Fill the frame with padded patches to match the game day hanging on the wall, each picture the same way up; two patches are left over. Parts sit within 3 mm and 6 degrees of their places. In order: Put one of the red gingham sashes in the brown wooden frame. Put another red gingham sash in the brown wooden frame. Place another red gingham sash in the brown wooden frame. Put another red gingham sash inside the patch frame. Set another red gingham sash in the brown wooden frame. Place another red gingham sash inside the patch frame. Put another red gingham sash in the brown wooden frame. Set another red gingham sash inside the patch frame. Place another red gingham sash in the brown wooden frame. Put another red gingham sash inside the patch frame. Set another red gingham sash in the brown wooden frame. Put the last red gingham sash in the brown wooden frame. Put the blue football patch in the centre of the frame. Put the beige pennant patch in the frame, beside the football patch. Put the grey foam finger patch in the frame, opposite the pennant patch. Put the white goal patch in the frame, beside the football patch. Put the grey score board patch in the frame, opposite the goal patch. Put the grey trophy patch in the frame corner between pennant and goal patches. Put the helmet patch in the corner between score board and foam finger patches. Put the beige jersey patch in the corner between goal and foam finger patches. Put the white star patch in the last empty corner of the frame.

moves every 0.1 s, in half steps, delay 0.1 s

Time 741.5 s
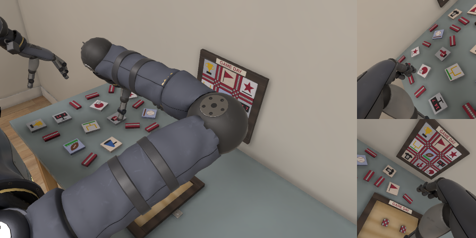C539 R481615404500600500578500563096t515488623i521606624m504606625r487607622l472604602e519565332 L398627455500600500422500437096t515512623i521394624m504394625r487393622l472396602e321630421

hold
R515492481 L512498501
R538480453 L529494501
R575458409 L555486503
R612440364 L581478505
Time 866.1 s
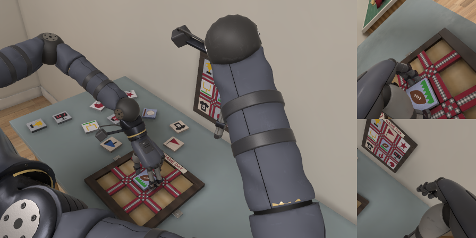C539 R534583359500600500564500577096t515488623i521606624m504606625r487607622l472604602e535578274 L486670389499600499429500570053t515490625i524422626m506422625r490459561l478460555e408596448

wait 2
Lt500498500i500501500m500501500
Lt500499500i500501500m500501500
Lt500502500i500498500m500498500
Lt500503500i500497500m500497500
L500494500t500504500i500495500m500495500
L500488500t500508500i500489500m500489500r500500501l500500501
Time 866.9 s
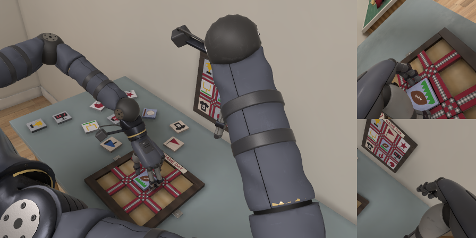C539 R534583359500600500564500577096t515488623i521606624m504606625r487607622l472604602e535578274 L486670389499600499429500570057t515493625i524420626m506420625r490459561l478460555e408596448

L500480500t500505500m500490500r500500502l500500502
L500476500t500501500r500501503
L500482500r500501503l500500502
Lr500500502
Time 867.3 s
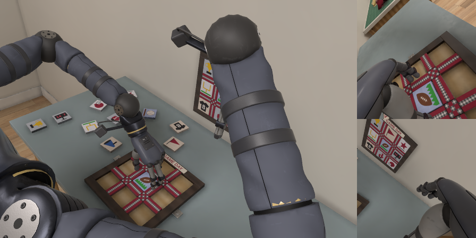C539 R534583359500600500564500577096t515488623i521606624m504606625r487607622l472604602e535578274 L486665389499600499429500570072t515497625i524410626m506410625r490460563l478460557e407594449

Lr500500502
hold
L496500501t500503500i500497500m500497500l501501501
L485498505l501501502
L471494510l501501501
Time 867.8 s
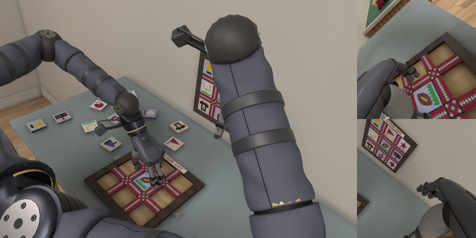C539 R534584359500600500564500577096t515488623i521606624m504606625r487607622l472604602e535578274 L486665389499600499429500570074t515498625i524408626m506408625r490460566l478460559e407593449

L449494517e455484518
L431498523e440482521
L425500523500500498500
L429502522
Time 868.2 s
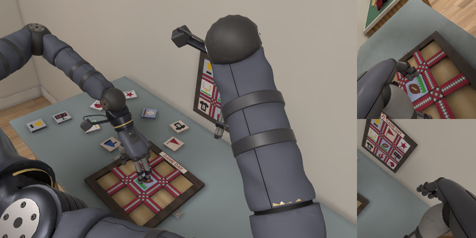C539 R534584359500600500564500577096t515488623i521606624m504606625r487607622l472604602e535578273 L474665393500600499429500570077t515499625i524407626m506407625r490460566l479461559e398591452

L448502519502498500500
L467504511
L485502505
hold
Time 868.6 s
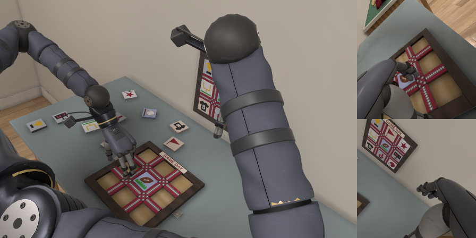C539 R534583359500600500564500577096t515488623i521606624m504606625r487607622l472604602e535578274 L465665397500600500428500570078t515499625i524407626m506407625r490460566l479461559e386590455

hold
L500500500
L501500502t500498500i500502500m500503500
L512492511i499500500m500502500
L527486525t500497500i500501500m500502500r500499498l500500498
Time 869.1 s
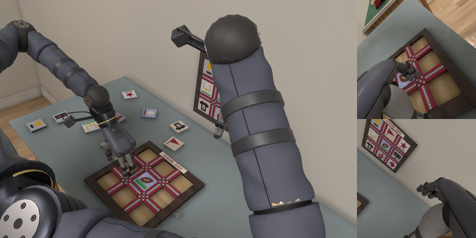C539 R534583359500600500564500577096t515488623i521606624m504606625r487607622l472604602e535578274 L464665397500600500428500570076t515499625i524408626m506408625r490460566l479461559e385590455

L549488547500498500500t500501500i500499500r500499500l500500501
L571494564500496500500t500498500i500501500m500502500r500500499l500500499e530514495
L588498580500494500500t500499500i500502500m500501500r500500501l500500501e543518492
L598500589500494500500t500498500i500500499m500501500e555528486
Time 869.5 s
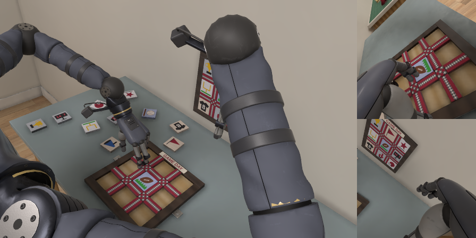C539 R534584359500600500564500577096t515488623i521606624m504606625r487607622l472604602e535578274 L476663408500600500427500568073t515497625i524408626m506410625r490460565l479461559e389592455

L600502592500494500500t500497500i500501500m500502500r500500498l500500499e566530481
L596504591500494498500t500500499i500499500m500501500r500500501l500500501e572530476
L588506580502494499500t500501500i500501500m500499500r500500501
L572510569502494499500
